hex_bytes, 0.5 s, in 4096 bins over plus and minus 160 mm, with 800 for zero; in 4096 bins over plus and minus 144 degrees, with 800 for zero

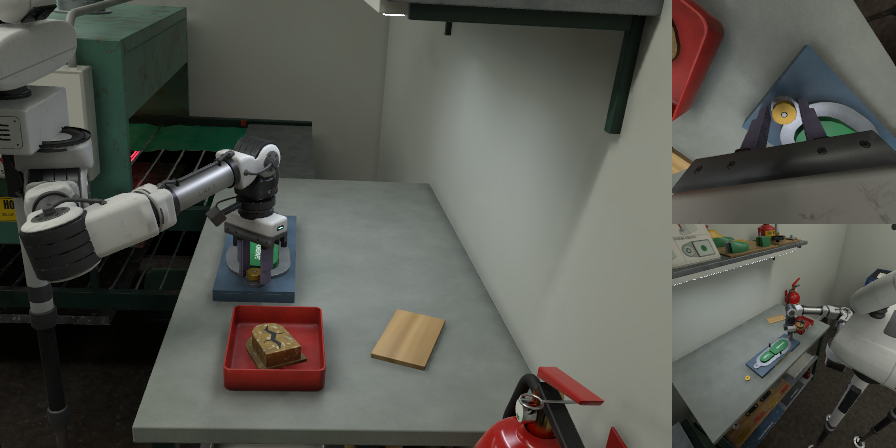R -120 560 1113, 0 100 0, -83 0 56, 40. Base. Camera 607, 2 38 93, 100 -5 0

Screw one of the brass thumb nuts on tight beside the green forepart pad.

7FD8017FA7FF7FA4ABA34800800800
